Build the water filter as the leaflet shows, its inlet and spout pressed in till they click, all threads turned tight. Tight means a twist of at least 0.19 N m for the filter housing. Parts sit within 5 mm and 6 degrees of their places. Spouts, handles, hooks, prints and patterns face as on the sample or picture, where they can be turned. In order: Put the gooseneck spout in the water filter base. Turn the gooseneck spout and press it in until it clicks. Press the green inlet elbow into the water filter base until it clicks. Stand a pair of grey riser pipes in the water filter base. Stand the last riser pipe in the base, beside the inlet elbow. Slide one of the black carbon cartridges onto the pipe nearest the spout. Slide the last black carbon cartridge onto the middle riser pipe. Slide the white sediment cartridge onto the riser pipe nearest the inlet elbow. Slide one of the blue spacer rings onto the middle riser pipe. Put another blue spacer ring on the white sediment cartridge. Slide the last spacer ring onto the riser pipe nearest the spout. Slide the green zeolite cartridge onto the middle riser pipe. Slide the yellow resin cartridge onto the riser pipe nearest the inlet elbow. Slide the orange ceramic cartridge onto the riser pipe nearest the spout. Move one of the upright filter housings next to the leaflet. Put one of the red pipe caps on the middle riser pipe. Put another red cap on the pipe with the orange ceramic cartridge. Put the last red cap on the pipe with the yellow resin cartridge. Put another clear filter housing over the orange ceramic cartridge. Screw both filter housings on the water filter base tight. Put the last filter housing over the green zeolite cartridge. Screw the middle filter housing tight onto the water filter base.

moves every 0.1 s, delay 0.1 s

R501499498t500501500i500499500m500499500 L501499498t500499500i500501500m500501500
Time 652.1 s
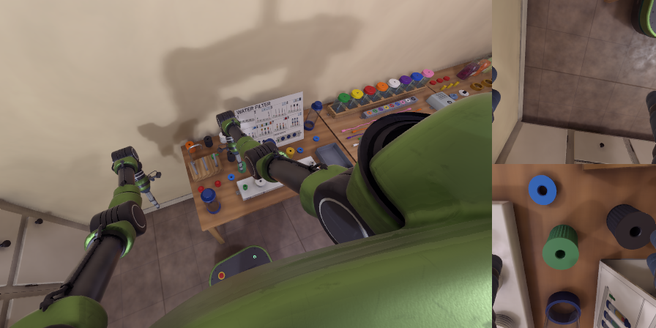C560 R486713383500600500457500590126t500425646i512574647m488574647e513627326 L386713335500600500543500410126t500575645i512426647m488426647e414627277

R501500500501501501500t500509500i500491500m500491500 L503501501502499499500t500491500i500509500m500509500
R502501503502503503500t500512500i500488500m500488500 L505504505504498497500t500488500i500512500m500512500
R504503509504506507500t500511500i500489500m500489500 L511507510509497494500t500489500i500511500m500511500
R507504514506509510500t500510499i500490499m500490499 L517509514513495492500t500489500i500511500m500511500
R511503517508512514500t500511500i500489500m500489500 L524507516517494489500t500489500i500511500m500511500
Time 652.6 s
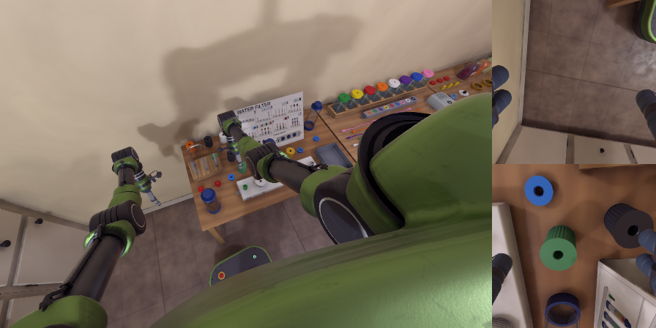C560 R486714385496600502460496592107t500437646i512561647m488561647e516628325 L388715338504600505545503411108t500563646i512438647m488438647e414628277

R514500517510515516500t500511500i500489500m500489500 L529503515519493487500t500489500i500511500m500511500
R517494515510516517500t500512500i500488500m500488500 L533498511520493486500t500489500i500511500m500511500
R519488511511517517500t500511500i500489500m500489500 L537492507520492486500t500489500i500511500m500511500
R521482507510517517500t500511500i500489500m500489500 L539487503520492485500t500489500i500511500m500511500
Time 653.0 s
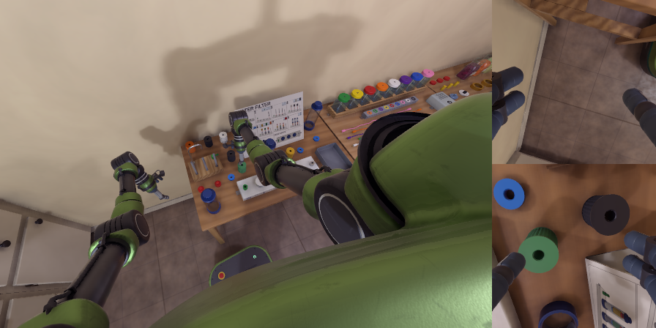C560 R490714391481597514476482595080t500451646i512548647m488548647e525636319 L397716343516596525553513416082t500550646i512451647m488451647e417636268

R523477503510517518500t500511500i500488500m500488500 L541482500521493485500t500489500i500511500m500511500
R525472500510517518500t500512500i500488500m500488500 L543476496521494484500t500489500i500512500m500512500
R527468497510517518500t500512500i500488500m500488500 L546471493520494484500t500488500i500512500m500512500
R529464495510517517500t500512500i500488500m500488500 L549465489519495483500t500488500i500512500m500512500
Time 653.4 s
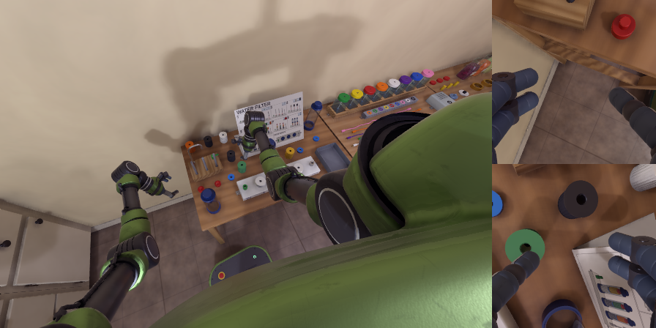C559 R496707393468590529499469595054t500464646i512535647m488535647e534644307 L410710344528584546562521424056t500537646i512464647m488464647e424645253

R531461492510517517500t500506500i500496500m500496500 L552461487518496482500t500488500i500512500m500512500
R532457490510517518500t500512497i500491498m500491498 L553457484517497480500t500489497i500509498m500509498
R533454488509517518500t500504500i500496500m500496500 L553454483516499480500t500496500i500504500m500504500
R534451487509517518500t500511497i500491498m500491498 L553452481515500479500t500490497i500507498m500507498
